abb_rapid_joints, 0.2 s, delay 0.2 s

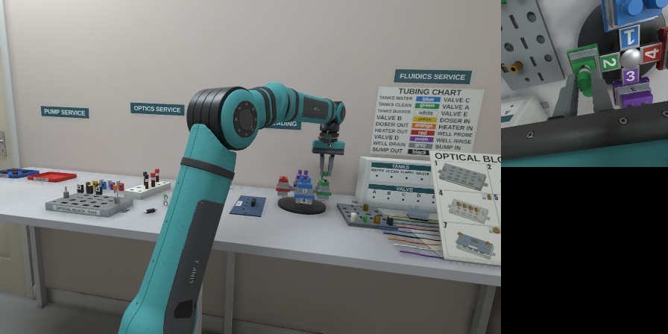R joints 48 14 75 0 90 -31, 561 -551 147, 0 -1 -100, 29 96 -1, 18. Base. Camera -320 -126 312, 97 -15 -17, -14 -99 5
MoveAbsJ [47.7,14.4,75.1,-0.3,90.0,-30.8], vmax, fine, tool0;
g_MoveTo 18.1;
Set_base [0.0,0.0,0.0];

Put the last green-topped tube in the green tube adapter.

MoveAbsJ [47.7,14.2,77.2,-0.3,88.1,-30.8], vmax, fine, tool0;
g_MoveTo 15.1;
Set_base [0.0,0.1,0.0];
